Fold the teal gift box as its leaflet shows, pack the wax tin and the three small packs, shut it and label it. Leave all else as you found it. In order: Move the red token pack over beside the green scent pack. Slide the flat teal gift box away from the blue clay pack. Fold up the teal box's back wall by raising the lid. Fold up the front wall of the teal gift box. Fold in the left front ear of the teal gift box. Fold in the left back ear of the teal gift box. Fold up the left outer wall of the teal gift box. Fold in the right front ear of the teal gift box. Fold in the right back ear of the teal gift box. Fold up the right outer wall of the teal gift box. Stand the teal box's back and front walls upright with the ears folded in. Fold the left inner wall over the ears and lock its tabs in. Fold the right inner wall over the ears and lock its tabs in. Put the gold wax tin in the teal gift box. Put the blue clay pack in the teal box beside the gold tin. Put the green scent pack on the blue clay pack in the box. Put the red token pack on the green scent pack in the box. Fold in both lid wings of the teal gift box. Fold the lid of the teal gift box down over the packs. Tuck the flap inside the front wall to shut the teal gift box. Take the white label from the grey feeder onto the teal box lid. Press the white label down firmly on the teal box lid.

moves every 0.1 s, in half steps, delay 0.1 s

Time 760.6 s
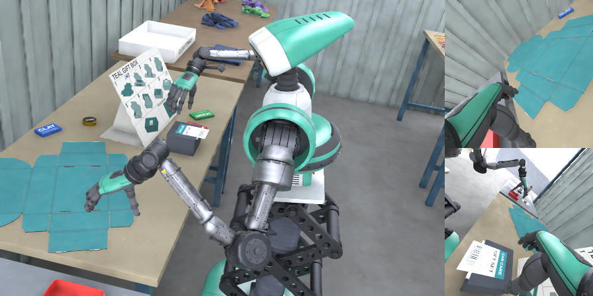C531 R486687631493598484459482411086t515496624i521597625m504597625r487598622l472599605e575646689 L452692481500600500599500483096t518511624i521393624m504393625r487393622l472396602e540695455

Lt542413461i505469477m500465485r496469483l493489492
Lt502417453i503480483m500471483r497475485l489481483
Lt479445468m500479484r497480484l492487488
Li500497496m500489490r498490490l495493492
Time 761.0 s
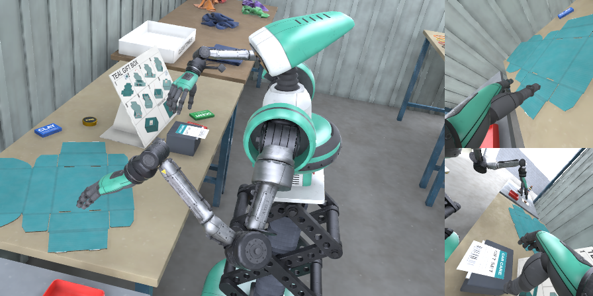C531 R486687631493598484459482411086t515496624i521597625m504597625r487598622l472599605e575646689 L452692481500600500599500483049t578423590i526361603m504358612r484365608l465386595e540695455

Lt490492496i501497496l498497496
Rl500499501 Lt495497499
Rt514506502i500507498m500503500
Rt544533496i502520492m500517499r500508499l499501500 Ll500499499
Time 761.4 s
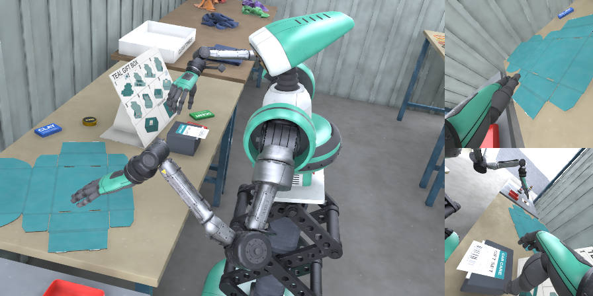C531 R486687631493598484459482411086t515496624i521597625m504597625r487598622l472599605e575646689 L452692481500600500599500483031t558397575i527357597m504347602r482355598l461381590e540695455

Rt558561480i504532484m500532495r498517496l496507496
Rt541581460i505537476m500541486r496535485l491519487
Rt498580453i503525481m501533483r496535480l490522482 Lt501500499
Rt484551468i502513488m501523483r497523485l493515486
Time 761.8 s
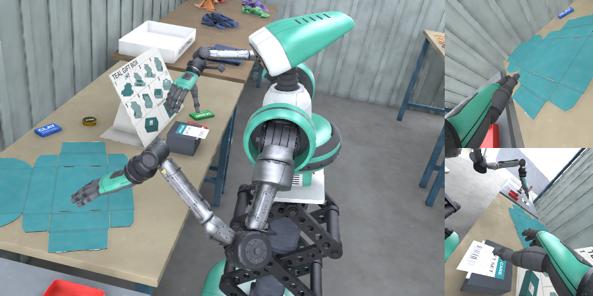C531 R486687631493598484459482411063t575551608i525629610m504629620r486617617l468606601e575646689 L452692481500600500599500483030t556396575i527357597m504347602r482355598l461380589e540695455

Rt483525483i501505494m500512489r499510491 Lt500500499
Rt491507496m500507493r499506494l498504495 Lt499500500
Rt495503499
Rm500501499l499502498 B501506499
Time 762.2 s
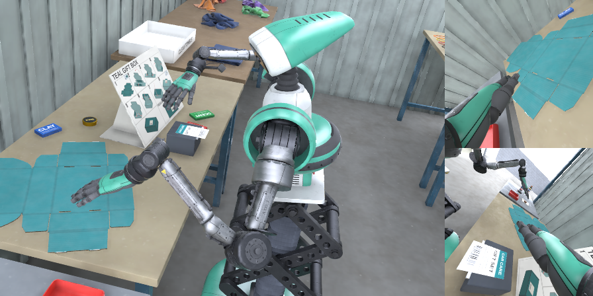C531 R486687631493598484459482411030t558603575i527643597m504653602r483643599l461622586e575646689 L452692481500600500599500483030t556396574i527357597m504347602r482355598l461380589e540695455

Rr500501499 B503518498
Rt501500500 B505532497
B507545497
B509555496
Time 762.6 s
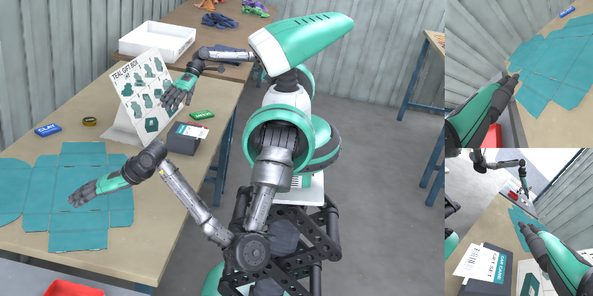C531 R484687624492598483458482411030t557603574i527644597m504653602r482645598l460623585e573646678 L449692474500600499598500483030t555396574i527357597m504347602r482355598l461380589e535695444

Rt499500500 B510562495
Rt498501500 B510563494
B510562495
Rt499500500 B509558495
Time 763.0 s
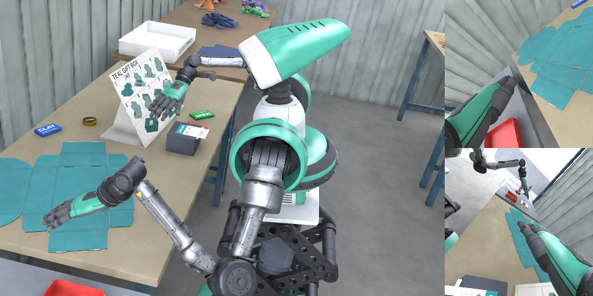C531 R477687603492598484457482411030t557603574i527644597m504653602r482645598l460623585e568646660 L440693454500600500598500481030t555396574i527357597m504347602r482355598l461380589e528695426

B508550496
B506539496
Rt500501500 B504526498
B502513499
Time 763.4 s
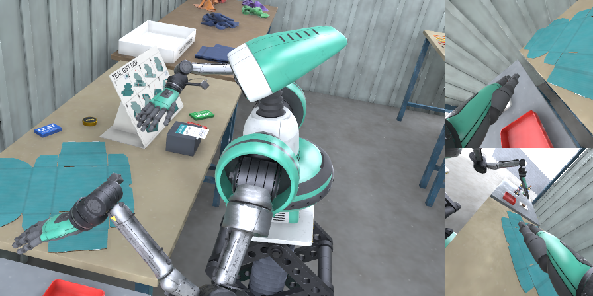C531 R470687583492599485456483412030t556603574i527644597m504653602r482645598l460623585e561646638 L431693434500600501598500480030t555396574i527357597m504347602r482355598l461380589e518695405

hold
hold
hold
hold
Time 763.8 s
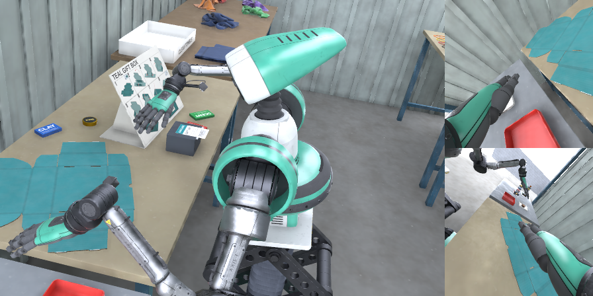C531 R470687582492598484456482412029t556604574i527644597m504653602r482645598l460623585e561646637 L431692433500600500598500480030t555396574i527357597m504347602r482355598l461380589e518695404

hold
R464508505504514495500 L500508533500492496500
R430520513507526490500 L499514571499486493500
R408526516511534487500 L497518590500482491500
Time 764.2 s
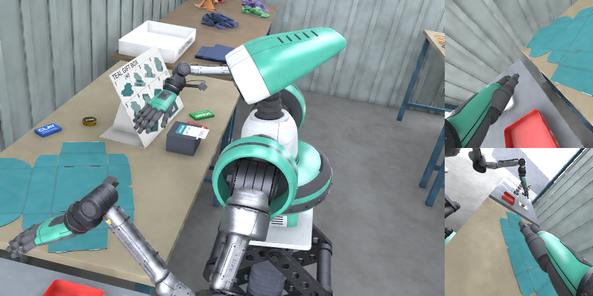C531 R466688583493599486450485415029t556604574i527644597m504653602r482645598l460623585e555648637 L431693437502600500599498483030t555396574i527357597m504347602r482355598l461380589e515694405

R406526515511536485500 L495518589500482491500
R407524513511536487500 L496518587501482489500
R408524511512534488500 L496518587503482490500
R409524514512534488500e418502476 L498518588502482492500
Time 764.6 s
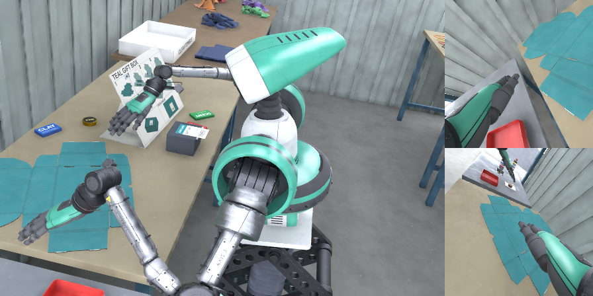C531 R450693586500600493432495426029t556604574i527644597m504653602r482645598l460623585e543650635 L431697453508600500600492494030t555396574i527357597m504347602r482355598l461380589e507694408

R406524515512536488500e416494471 L498518588500482491500
R406524515511536490500 L498518588500482491500
R406524515511534490500 L496518587501482489500
R408524516512534488500 L497520581502482492500
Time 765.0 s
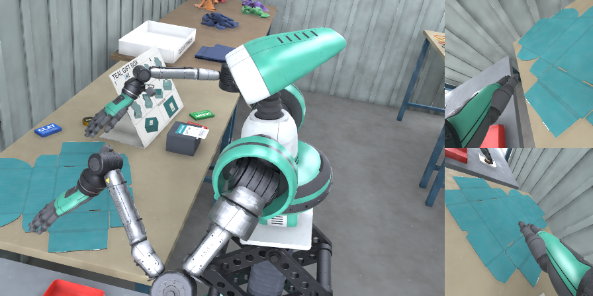C531 R429699589510600500415508447029t556604574i527644597m504653602r482645598l460623585e521651627 L430701473515599502598485509030t555396574i527357597m504347602r482355598l461380589e494697424

R408524516512534488500 L496522573502484492500
R414528512511532490500 L495528562501486494500
R421532511511528492500 L490532548500490496500
R435540506507522495500 L486538533500494496500
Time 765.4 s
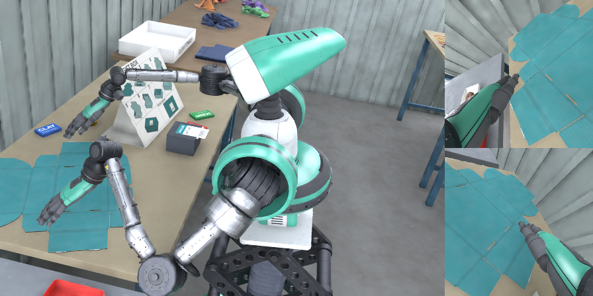C531 R414703592518598504408519466029t556604574i527644597m504653602r482645598l460623585e508651617 L429705486520598504596480519030t555396574i527357597m504347602r482355598l461380589e490698433

R450548503505514498500 L486542520501496498500
R463558498 L483548507
R472556498 L485548499
R484538497 L490530497
